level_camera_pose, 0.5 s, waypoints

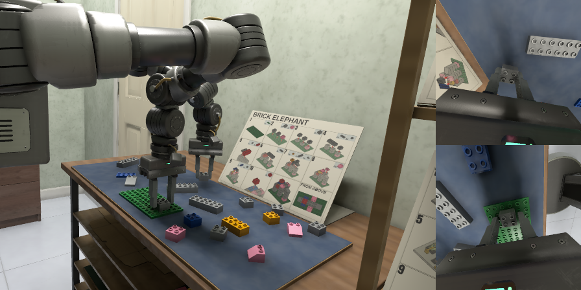R -123 307 746, 0 100 1, -75 0 -66, 41. L -25 299 977, 1 100 1, -99 1 -11, 31. Base. Camera 1127, 2 19 98, 100 -8 0
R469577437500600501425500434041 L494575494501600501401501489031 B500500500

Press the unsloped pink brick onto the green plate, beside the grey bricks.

R474567424500600500432500426050 L468571481500600500408500461000
